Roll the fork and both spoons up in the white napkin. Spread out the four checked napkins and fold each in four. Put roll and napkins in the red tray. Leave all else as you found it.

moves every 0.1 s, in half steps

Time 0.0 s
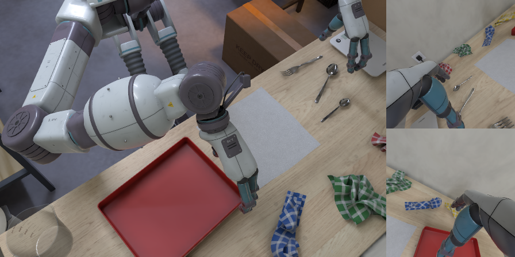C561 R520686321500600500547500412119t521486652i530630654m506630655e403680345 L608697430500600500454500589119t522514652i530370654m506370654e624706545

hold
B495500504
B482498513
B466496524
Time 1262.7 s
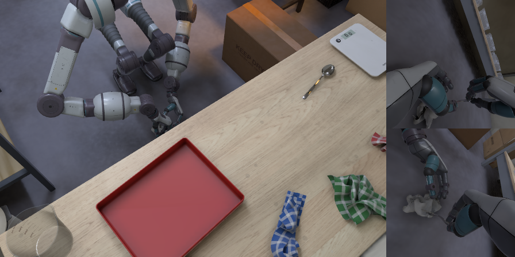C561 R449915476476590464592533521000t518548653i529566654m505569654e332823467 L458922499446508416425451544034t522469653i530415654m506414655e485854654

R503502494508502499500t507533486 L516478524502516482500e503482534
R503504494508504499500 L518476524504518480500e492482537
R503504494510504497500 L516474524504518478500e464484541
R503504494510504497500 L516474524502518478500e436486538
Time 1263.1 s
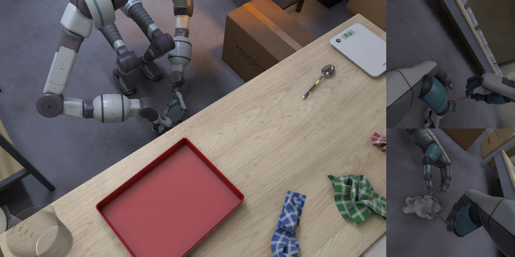C561 R449916475477593471593530521000t518549653i529566654m505569654e332822466 L461917505438519424424461552034t522469653i530415654m506414655e481850662

R501504494510504499500 L516474524502518476500e435486532
R502506496512504497500 L516476522504520476500e460488524
R503506494512504497500 L514480517504520476500
R501506494510504497500 L513484515504518476500
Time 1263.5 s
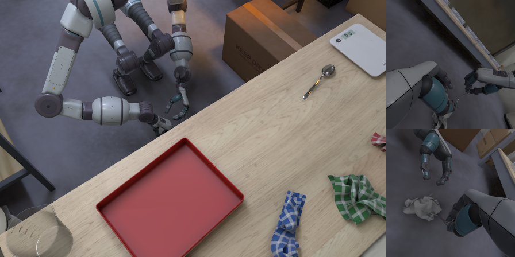C561 R449917474477595478594527520000t518549653i529567654m505569654e332821465 L464914509433530432426471561034t522469653i530415654m506414655e471848667

R503506494510504497500 L509488511504518478500
R503506494510504497500 L503492506504518478500
R503506494510504499500 L502494502504518480500
R501508494510502497500t508532486i500481491 L502496500504516480500
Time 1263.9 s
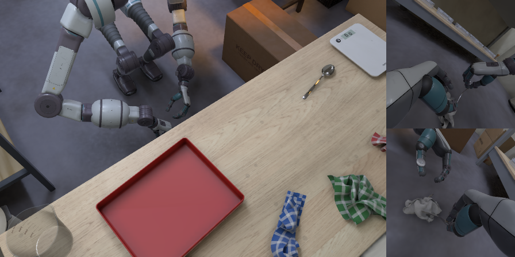C561 R450919473478597487595524519000t518549653i529567654m505569654e332820464 L465912511430545444431482571034t522469653i530415654m506414655e470847668

R501508494512502497500 L502496500502516480500
R501510494512504497500 L500498500502516480500
R503510494510504499500 L500496500504518480500
R503512494510504497500i498482492 L500496500504518480500
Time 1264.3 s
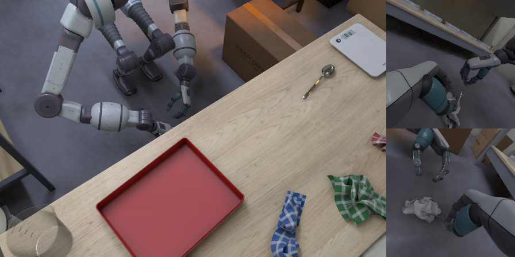C561 R450921472480598495596521519000t520548653i531566654m505569654e332820463 L465912512432556453438490578034t522469653i530415654m506414655e473848667

R503512494510504497500 L500496500504516480500
R501512494512504497500 L500498500504516480500
R503512494512504497500 L500496498504516480500
R501514494512504497500e507494491 L500496498504518480500
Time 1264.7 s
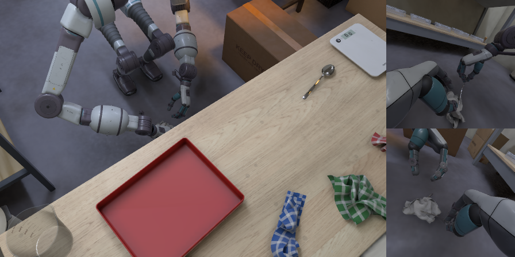C561 R451924471482598503597517518000t520548653i532567654m505569654e333819462 L465912512436567462447497585034t522469653i530415654m506414655e475848666

R501514494510504497500 L498496498504518480500
R501514494510504499500 L498498500504516480500
R503514494512504497500 L498498500504516480500
R503514494512504497500t507533486 L498498500504516480500
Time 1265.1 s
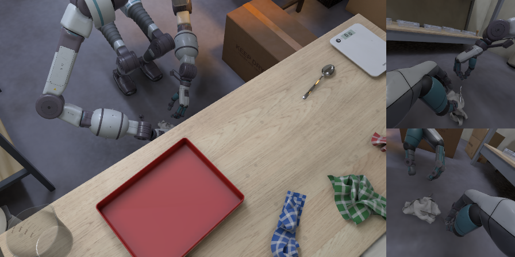C561 R451927471484598512598514516000t520548653i532567654m505569654e334819461 L465912512443577472458502591034t522469653i530415654m506414655e478849664

R501516492512504497500 L500496498504516480500
R503514494512504497500 L498496498502518480500
R501514494512504497500 L498498498504518480500
R501516494512504497500 L496500498504516480500
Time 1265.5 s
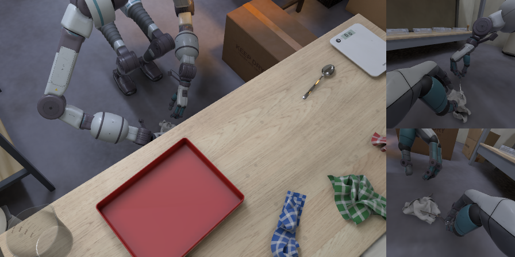C561 R451930470486597521598511515000t520549653i532567654m505569654e336820461 L465912513452585480469505595034t522469653i530415654m506414655e482850662

R503516494512504497500 L496498496504516480500
R503516494512504497500t508533485i497481491 L494502495504518478500
R503518494514506497500 L493506493504520476500
R503520494514506497500 L491510491504520476500
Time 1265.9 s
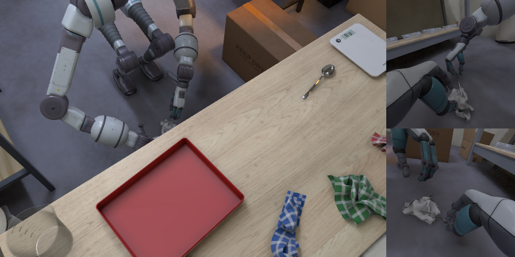C561 R452934469489595531599508512000t521548653i534566654m505569654e338822462 L464913512464593488483506598034t522469653i530415654m506414655e484851658

R503522494515506495500 L489514491504520476500
R503522492516506496500 L489516491504520476500
R503522494516506498500e517516510 L489518491504520476500
R503520494514504497500e517516508 L487520491504520476500
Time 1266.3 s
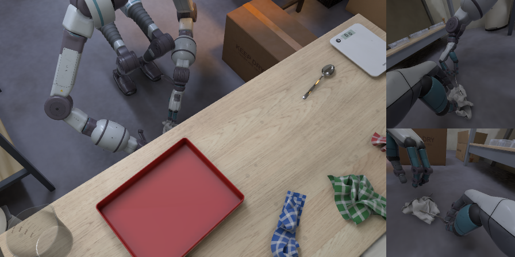C561 R453938468492591540599504509000t522548653i534566654m505569654e341826465 L463917510478597494497505600034t522469653i530415654m506414655e486854653

R503520494514504497500e517518512 L489520489504518476500
R502520496515504495500e517522516 L489520491504516478500
R502516496512504497500 L489518491504516482500
R502514496510504497500 L491516493503514484500
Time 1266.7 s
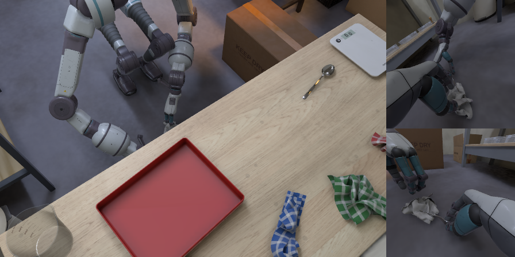C561 R454942467496587550600501506000t522548653i534566654m505569654e344830467 L461922508495600499512502599034t522469653i530415654m506414655e486856647

R502512498508504499500 L491512493503510488500
R498510498506502499500t508533485i495480490m501487493 L494508495501506492500
L496504498500504496500
hold
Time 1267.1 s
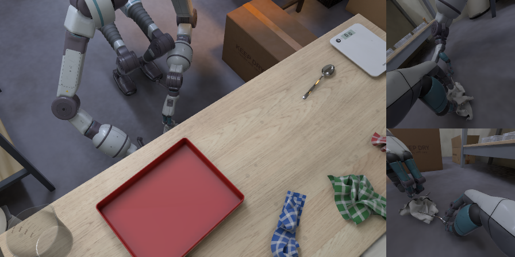C561 R454943467498585553600500505000t523546654i539563653m505569654e346832469 L460923508500600500516500599034t522469653i530415654m506414655e486857645

hold
hold
Ri490482491
hold
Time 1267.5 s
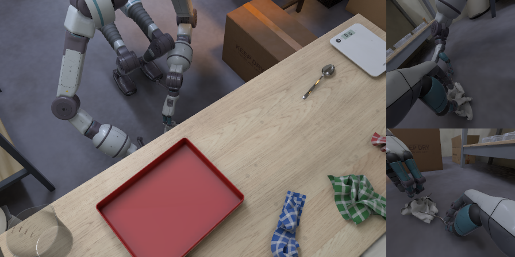C561 R454943467498585553600500505000t522547654i533565653m505569654e346832469 L460923508500600500516500599034t522469653i530415654m506414655e486857645

hold
Rt508534485i498482492
hold
hold
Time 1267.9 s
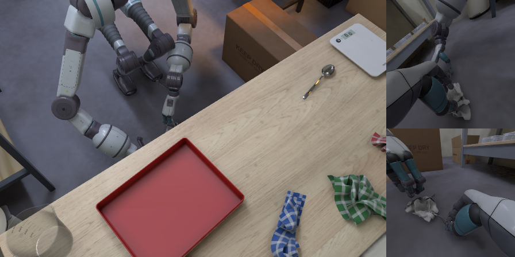C561 R454943467498585553600500505000t524548653i529566654m505568653e346832469 L460923508500600500516500599034t522469653i530415654m506414655e486857645

hold
Rt506533485
hold
hold
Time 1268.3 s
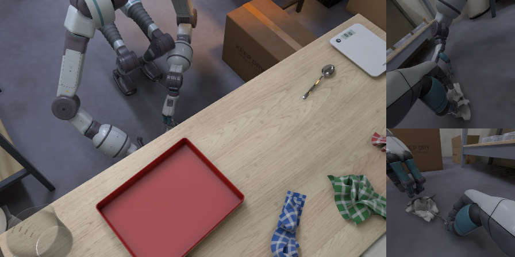C561 R454943467498585553600500505000t524548653i529566654m505568653e346832469 L460923508500600500516500599034t522469653i530415654m506414655e486857645

hold
Rt505533485
hold
hold
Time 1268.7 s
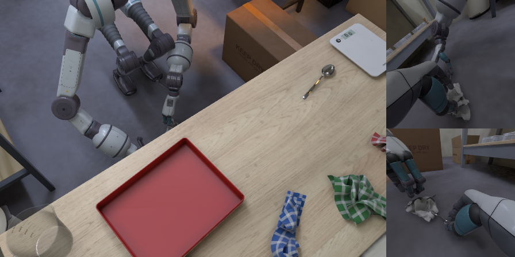C561 R454943467498585553600500505000t523548653i529566654m505568653e346832469 L460923508500600500516500599034t522469653i530415654m506414655e486857645

hold
Rt504533485
hold
hold
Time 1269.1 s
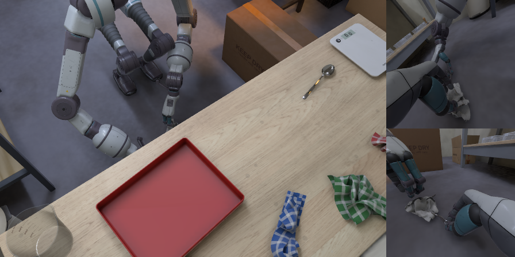C561 R454943467498585553600500505000t523548653i529567654m505568653e346832469 L460923508500600500516500599034t522469653i530415654m506414655e486857645

hold
hold
Rt503533485
hold
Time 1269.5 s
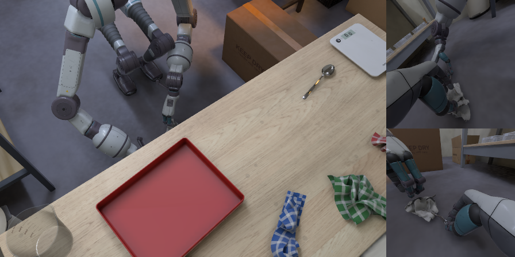C561 R454943467498585553600500505000t523548653i529567654m505568653e346832469 L460923508500600500516500599034t522469653i530415654m506414655e486857645

hold
hold
hold
hold
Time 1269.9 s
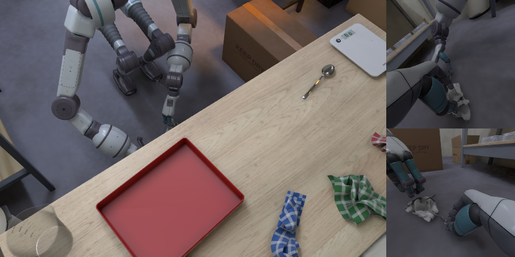C561 R454943467498585553600500505000t523548653i529567654m505568653e346832469 L460923508500600500516500599034t522469653i530415654m506414655e486857645

Rt502533485i500481491
hold
hold
hold
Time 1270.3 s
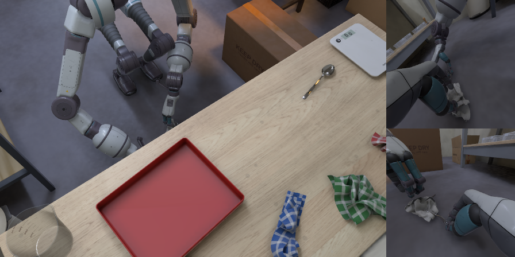C561 R454943467498585553600500505000t522548653i528566654m505568653e346832469 L460923508500600500516500599034t522469653i530415654m506414655e486857645

hold
hold
Rt502532485
hold
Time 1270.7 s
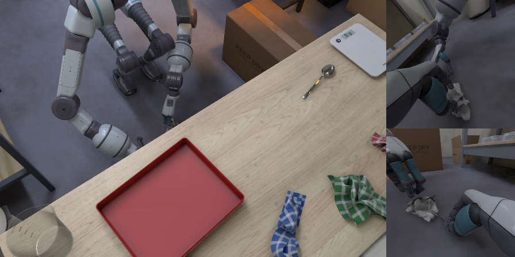C561 R454943467498585553600500505000t522548653i528566654m505568653e346832469 L460923508500600500516500599034t522469653i530415654m506414655e486857645

hold
hold
Rt501532485m502488494
hold
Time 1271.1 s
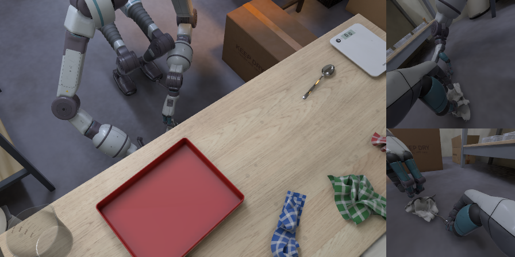C561 R454943467498585553600500505000t522548653i528566654m506568653e346832469 L460923508500600500516500599034t522469653i530415654m506414655e486857645

hold
hold
Rt501532486m500489495
hold
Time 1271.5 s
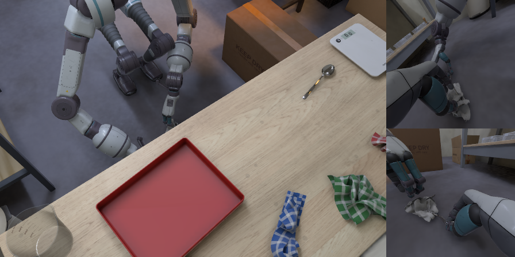C561 R454943467498585553600500505000t522549653i528566654m507568654e346832469 L460923508500600500516500599034t522469653i530415654m506414655e486857645

hold
Lm500501499
L502502498t500498500m500502499
L507502495t499500500i500499500m500501500
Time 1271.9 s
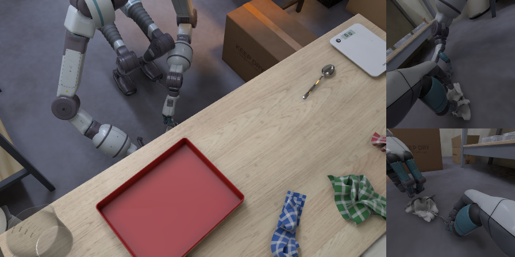C561 R454943467498585553600500505000t522548653i528566654m507568654e346832469 L460923507500600500516500599033t522468653i530415654m506416654e486857645

L509502493500502500500t500499500i501500500
L509504491t500501500m500499500
L509504491t500500501i500501500m500501500
L509504491t500500501m500501500
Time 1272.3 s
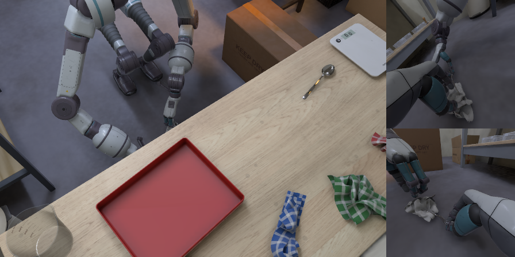C561 R454943467498585553600500505000t522548653i528566654m507568654e346832469 L462924506500600500517500599033t521469653i530415654m506415654e488857643

L509504493t500499500
L507504493500502500500t500500499
Rt500532485 L507504493m500499500
L507504493
